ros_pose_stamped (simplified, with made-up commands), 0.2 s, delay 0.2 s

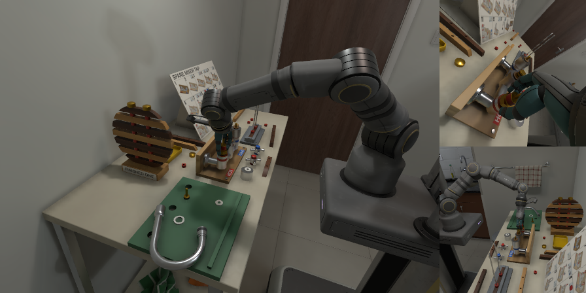R 505 33 98, 1 0 -100, -13 -99 0, 34, tips 13 16 104, 20 63 105, 6 63 105. Base. Camera 303 693 493, 27 -83 -49, -94 -34 6
pose: {position: {x: 0.5055, y: 0.0332, z: 0.0980}, orientation: {x: -0.998, y: 0.065, z: -0.004, w: 0.002}}
gripper: {position: 0.0341}
thumb: {thumb_x: 0.0128, thumb_y: 0.0159, thumb_z: 0.1045}
index: {index_x: 0.0203, index_y: 0.0627, index_z: 0.1052}
middle: {middle_x: 0.0056, middle_y: 0.0625, middle_z: 0.1053}
base: {forward: 0.0000, left: 0.0000, turn_left: 0.000}

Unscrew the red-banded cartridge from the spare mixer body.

pose: {position: {x: 0.5041, y: 0.0336, z: 0.0968}, orientation: {x: -0.974, y: 0.228, z: 0.001, w: -0.001}}
thumb: {thumb_x: 0.0127, thumb_y: 0.0160, thumb_z: 0.1045}
index: {index_x: 0.0203, index_y: 0.0628, index_z: 0.1052}
middle: {middle_x: 0.0056, middle_y: 0.0623, middle_z: 0.1052}
base: {forward: 0.0001, left: -0.0001, turn_left: 0.000}
